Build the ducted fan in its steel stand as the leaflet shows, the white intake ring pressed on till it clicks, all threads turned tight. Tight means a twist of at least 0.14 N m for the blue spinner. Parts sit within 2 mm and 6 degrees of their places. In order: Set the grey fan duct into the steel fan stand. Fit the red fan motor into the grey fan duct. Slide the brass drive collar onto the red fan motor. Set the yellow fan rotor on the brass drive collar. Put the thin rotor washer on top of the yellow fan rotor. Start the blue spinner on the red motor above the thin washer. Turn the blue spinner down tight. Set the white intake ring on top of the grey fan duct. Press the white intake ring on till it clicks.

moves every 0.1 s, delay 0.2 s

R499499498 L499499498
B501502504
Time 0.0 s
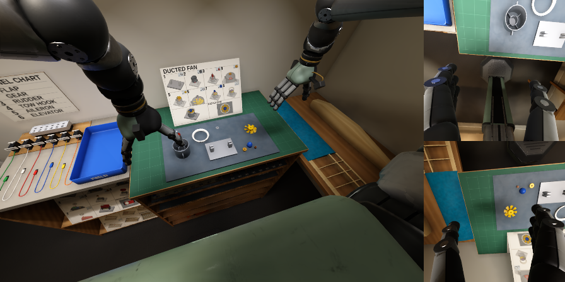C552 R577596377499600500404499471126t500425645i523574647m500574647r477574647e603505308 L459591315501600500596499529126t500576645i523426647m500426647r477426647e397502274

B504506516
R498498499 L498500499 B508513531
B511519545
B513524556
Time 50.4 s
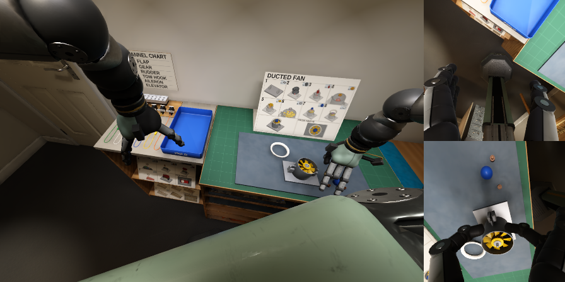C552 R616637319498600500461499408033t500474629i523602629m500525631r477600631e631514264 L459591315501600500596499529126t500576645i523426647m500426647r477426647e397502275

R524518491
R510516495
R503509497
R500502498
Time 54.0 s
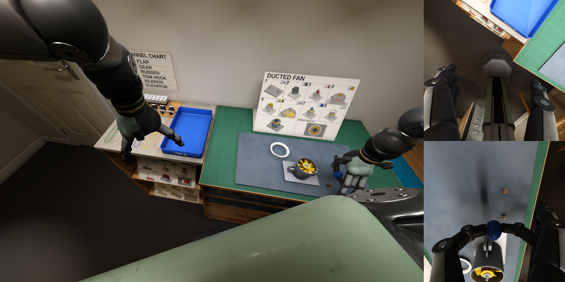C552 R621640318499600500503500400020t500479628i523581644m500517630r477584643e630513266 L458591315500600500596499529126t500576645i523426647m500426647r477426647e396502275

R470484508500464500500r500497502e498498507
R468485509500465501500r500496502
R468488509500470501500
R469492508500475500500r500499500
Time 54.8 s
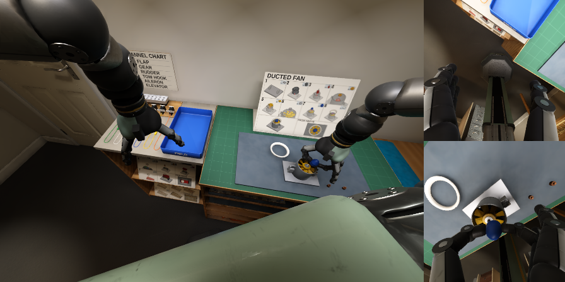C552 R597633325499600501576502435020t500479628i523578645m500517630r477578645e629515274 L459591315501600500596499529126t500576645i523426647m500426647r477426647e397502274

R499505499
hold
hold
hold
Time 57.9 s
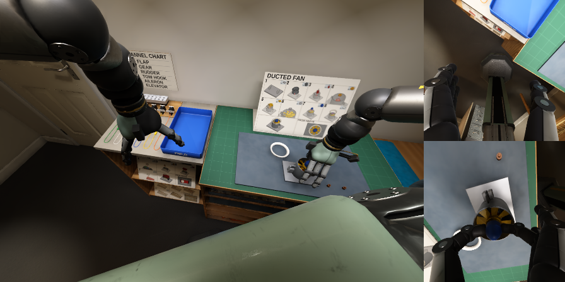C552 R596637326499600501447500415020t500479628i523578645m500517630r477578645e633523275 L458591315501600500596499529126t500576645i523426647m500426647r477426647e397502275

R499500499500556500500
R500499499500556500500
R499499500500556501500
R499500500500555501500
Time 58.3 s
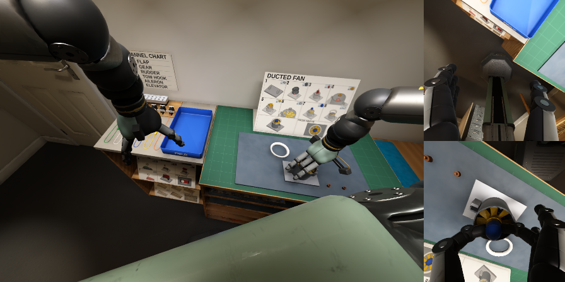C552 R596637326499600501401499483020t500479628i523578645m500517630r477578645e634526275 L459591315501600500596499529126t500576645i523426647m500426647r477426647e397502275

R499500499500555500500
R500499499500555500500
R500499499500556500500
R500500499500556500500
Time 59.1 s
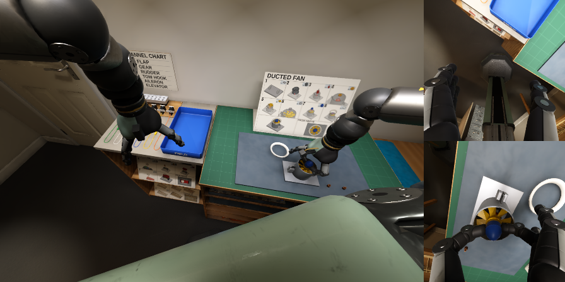C552 R596638326499600501493499600020t500479628i523578645m500516630r477578645e636530274 L458591315501600500596499529126t500576645i523426647m500426647r477426647e397502275

R500499499500521500500t500501500m500497499
R499499498500505500500t500499500m500500501
R499500499500486500500m500501500
R499500499500470500500t500499500
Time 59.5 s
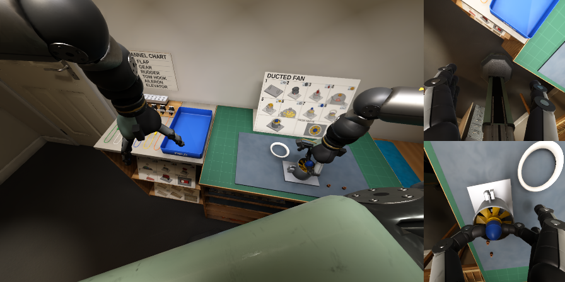C552 R596637326499600501526500596021t500478629i523578645m500517630r477578645e636530274 L458591315501600500596499529126t500576645i523426647m500426647r477426647e397502275

R499499499500456500500t500499499m500501499
R499498498501447500500t500497499m500502499
R499498498501443500500m500502499
R499498499500442499500t500497500m500502500
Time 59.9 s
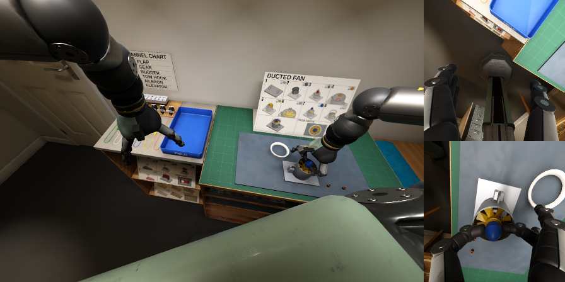C552 R596638326499600501466499594025t500477628i523578645m500519630r477578645e635529274 L458591315500600500596499529126t500576645i523426647m500426647r477426647e396502274

R499499499500442499500t500499501i500509495m500502501r500509495
R500499498500441500500t500501501i500514492m500502501r500514492
R500498498500442500500i500518490r500514492
R499499498501442500500i500515490r500513492
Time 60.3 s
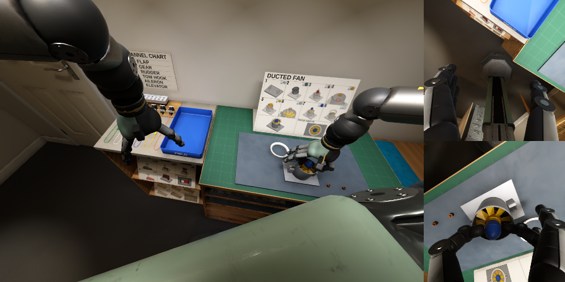C552 R596637326499600501406499533029t500475628i523584642m500521630r477584642e635527275 L458591315500600500596499529126t500576645i523426647m500426647r477426647e397502274

R499499498501442500500r500510493
R500498498500442499500i500507495r500509494
R500498498500441499500r500506495
R500499498501442500500r500504496
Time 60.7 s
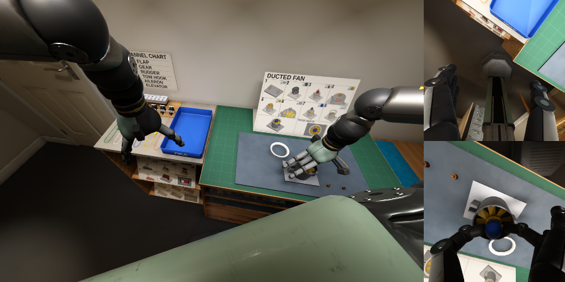C552 R596637326499600501414499449029t500476629i523599632m500522630r477598633e634525275 L458591315500600500596499529126t500576645i523426647m500426647r477426647e396502275

R500499498501442500500i500501499r500502498
R500499498500442499500
R500498499500443499500r500501499
R500498499500442500500
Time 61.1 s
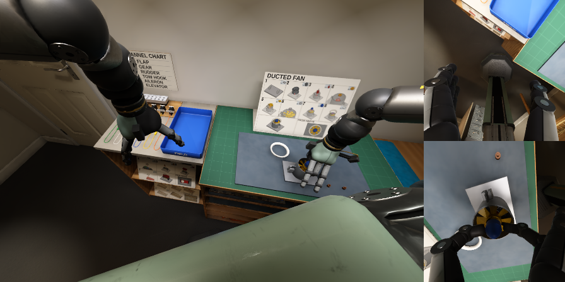C552 R596637325499600501484501401029t500476629i523602630m500522630r477602629e632522276 L458591315500600500596499529126t500576645i523426647m500426647r477426647e396502275

R500499499501442500500
R500499499501442500500
R500498499500442499500
R500498499500442499500
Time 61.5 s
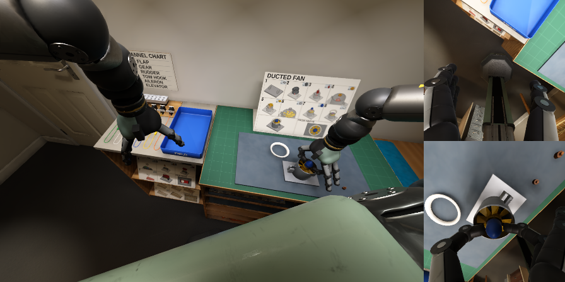C552 R596637325498600501566501425029t500476629i523602629m500522630r477602629e631519276 L458591315501600500596499529126t500576645i523426647m500426647r477426647e396502274

R500499499501442500500
R499499499501444500500t500502500m500499500
R499498499500452500500t500505500m500495500
R500498499500463499500t500509500m500492500e495494505
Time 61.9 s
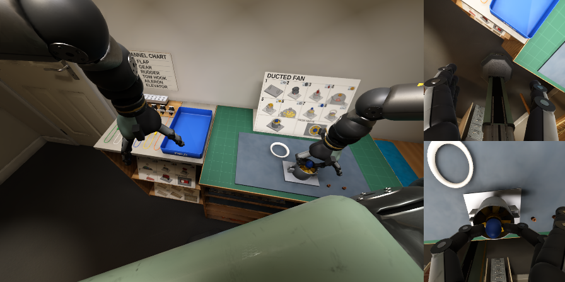C552 R596637326499600501600501502028t500476629i523602629m500522630r477602629e629517277 L458591315500600500596499529126t500576645i523426647m500426647r477426647e397502274

R500499499500479500500
Rt500500499i500499501m500497498r500500501
Rt500501497i500495504m500493495r500498502
Rt500503496i500494505m500490493r500494505
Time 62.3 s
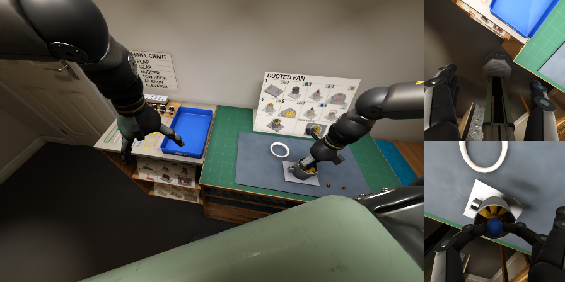C552 R596636326499600500593501537022t500480630i523602629m500520632r477602629e628514278 L459591315501600500596499529126t500576645i523426647m500426647r477426647e397502274

Rt500502498i500494505m500494497r500494505
Rt500503499i500494505m500496499r500494505
Ri500493505r500494505
R499498499501508500500i500493505r500493505
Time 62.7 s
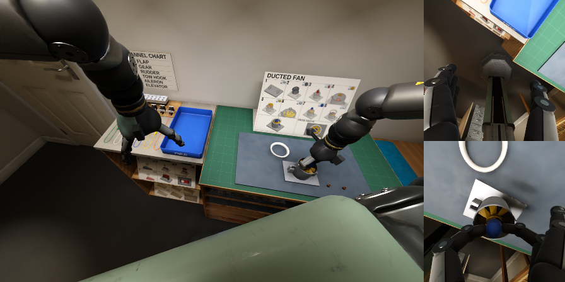C552 R596637326498600500593501537022t500479628i523596635m500518630r477597634e628515278 L458591315500600500596499529126t500576645i523426647m500426647r477426647e396502274

R499499499501522500500i500494504r500493504
R499499498500536500500i500495503r500494504
R500499498499549500500r500494503
R499499498500556500500i500497501m500495498r500495503
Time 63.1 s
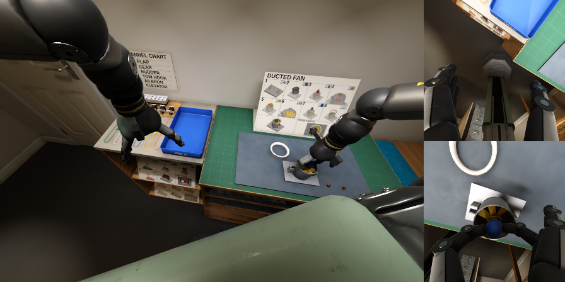C552 R596637326499600501600501507022t500479629i523588640m500519630r477589639e629516278 L458591315501600500596499529126t500576645i523426647m500426647r477426647e397502274

R499499498500557500500t500504499i500496502m500494498r500495503
R499499498500558501500t500504498i500495503m500493497r500495503
R499499498500558500500t500505498i500494503m500492496r500495503
R499499498500558500500t500506498m500491496
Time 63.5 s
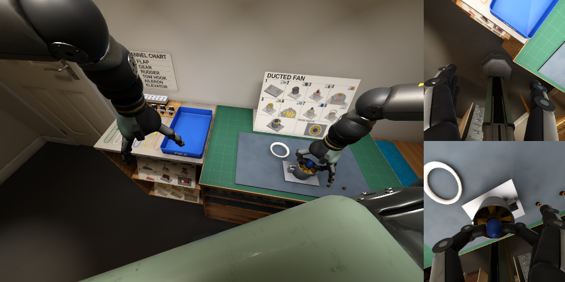C552 R596637325498600501570502429022t500479629i523584642m500519630r477583643e631519276 L458591315501600500596499529126t500576645i523426647m500426647r477426647e397502274

R499499498500558500500m500490495
R499499498500559500500i500498501
R499499499500557500500r500499500
R499499499500558501500t500506497m500491496
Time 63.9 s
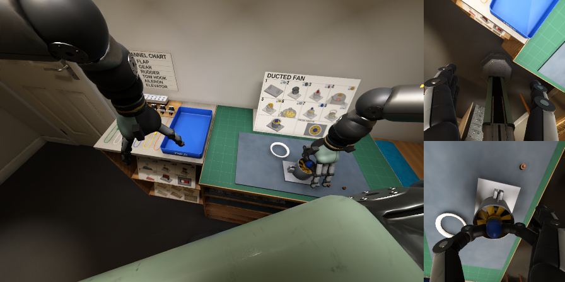C552 R596637325499600501490501400021t500479629i523579644m500518630r477580645e632521275 L458591315501600500596499529126t500576645i523426647m500426647r477426647e396502274

R499499499500558501500
R499499499500558500500i500499500r500499500
R499499499500558500500
R499499499500557500500
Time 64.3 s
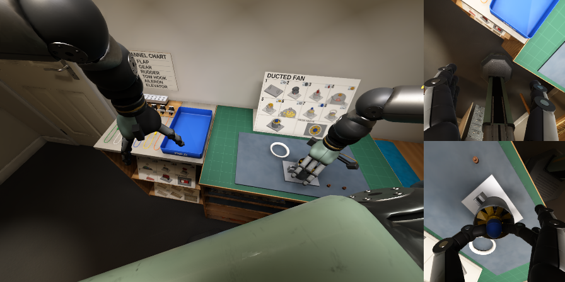C552 R596637325499600501417500444021t500479628i523578645m500518630r477579645e634524275 L458591315501600500596499529126t500576645i523426647m500426647r477426647e396502274

R499499499500558500500
R499499499500559500500
R499499499500558501500
R500499499500558501500
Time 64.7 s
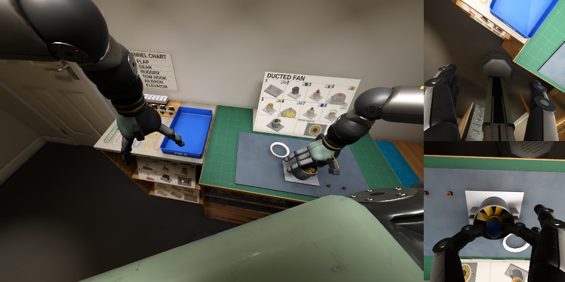C552 R596637326499600501404499528021t500480628i523577645m500518630r477578645e635527274 L458591315501600500596499529126t500576645i523426647m500426647r477426647e396502274

R500499499500558500500
R500499499500558500500
R500499499500558500500
R500499499500553500500
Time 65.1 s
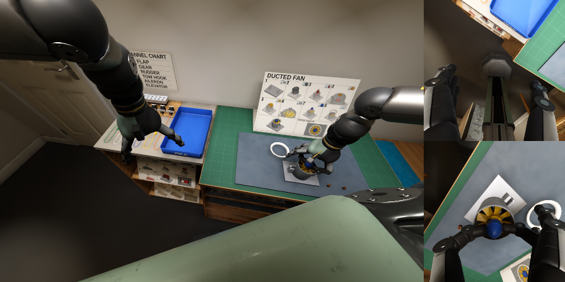C552 R596637326499600501459499591021t500480628i523577645m500518630r477578645e635529274 L458591315501600500596499529126t500576645i523426647m500426647r477426647e396502274

R500499499500544500500
R500499499500530500500t500503499m500495498
R499499499500514500500t500501500m500499500
R499499498500496500500t500499500m500501500
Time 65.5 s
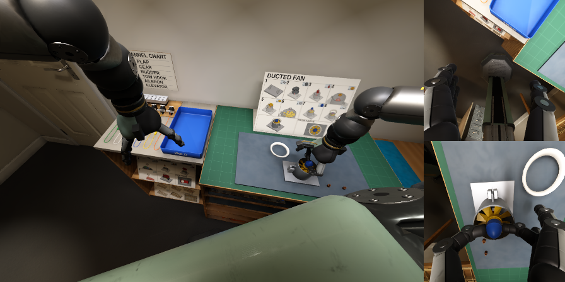C552 R596637326499600500523500597021t500480628i523577645m500518630r477578645e636530274 L458591315501600500596499529126t500576645i523426647m500426647r477426647e396502274

R499499499500477500500
R499499499500462500500t500499500m500501500
R499499499501450500500t500498500i500502499m500501500r500502499
R499498498501444500500t500497500m500503500
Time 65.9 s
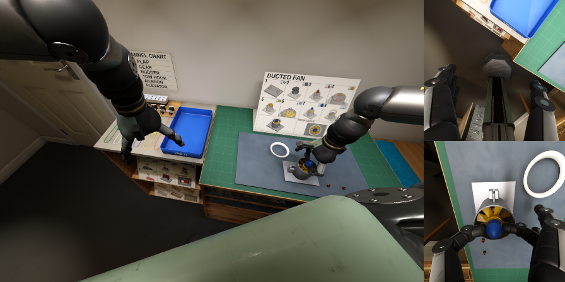C552 R596637326499600500495500600024t500478629i523577645m500520631r477578645e636530274 L458591315501600500596499529126t500576645i523426647m500426647r477426647e396502274

R499498498500442499500m500502500
R499499499500442499500
R499499499500441500500i500509496r500509496
R499499498500442500500i500513493r500511494
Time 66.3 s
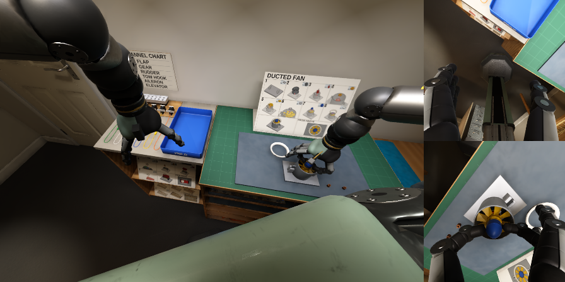C552 R596637326499600501421499561029t500476629i523579644m500522631r477579644e635528274 L458591315501600500596499529126t500576645i523426647m500426647r477426647e397502275

R499499498500442499500i500511494r500511494
R500499498500442499500t500501500
R500499498500442500500i500504497r500505497
R500499498501442500500i500505497r500505497
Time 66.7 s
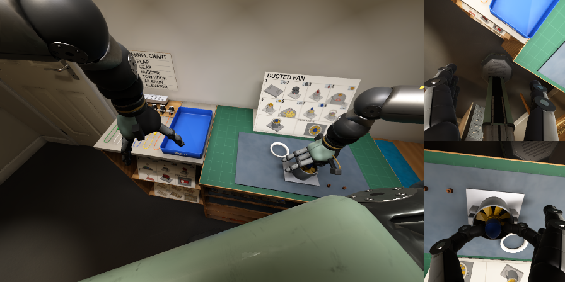C552 R596637326499600501402500478029t500475629i523591638m500522631r477591638e634526275 L458591315500600500596499529126t500576645i523426647m500426647r477426647e396502274

R500499498501442500500i500505496r500505496
R500498498500442499500
R500498499500442499500
R499499499500442500500r500500499
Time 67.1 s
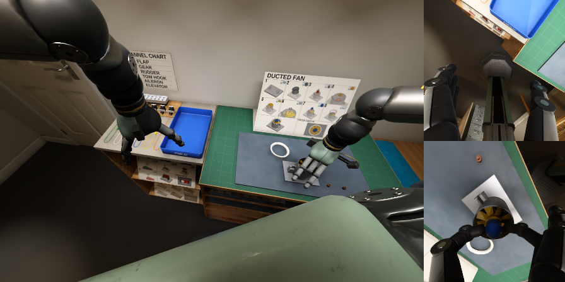C552 R596637325499600501455500411028t500476629i523595635m500522631r477595636e633523275 L458591315500600500596499529126t500576645i523426647m500426647r477426647e396502275

R500499499500441500500i500501500r500499500
R500499499501442500500
R500499499501442500500r500501499
R500499499500442499500r500504497
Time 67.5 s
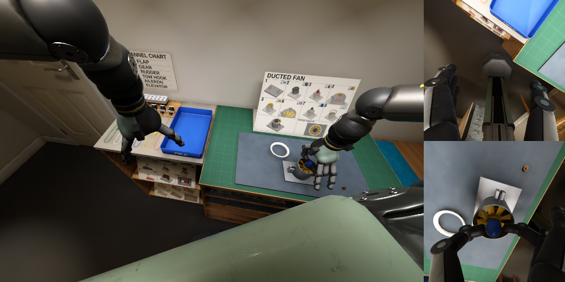C552 R596637325498600501539501408028t500476629i523597633m500522631r477589640e632520276 L458591315501600500596499529126t500576645i523426647m500426647r477426647e397502274

R500498499500442499500i500502498r500511492e495492506
R499499499501441500500i500504497r500513490
R499499499501441500500i500505496r500509493
R499499499500447500500t500503500i500504496m500496500r500508493
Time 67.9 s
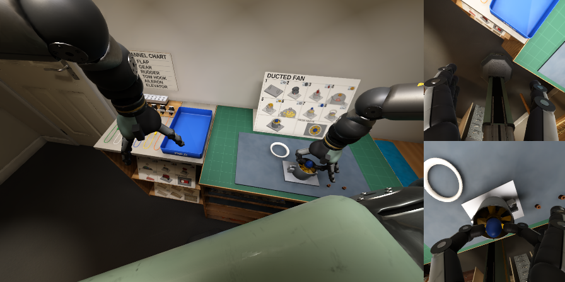C552 R596637325499600501596501471028t500476629i523599633m500522631r477595636e630517277 L458591315501600500596499529126t500576645i523426647m500426647r477426647e397502274

R500499499500456499500t500507500i500502498m500493500
R500499500500471500500t500510500m500490500
R500499499500487500500t500500499m500498499
Rt500501498i500500499m500495496r500502499
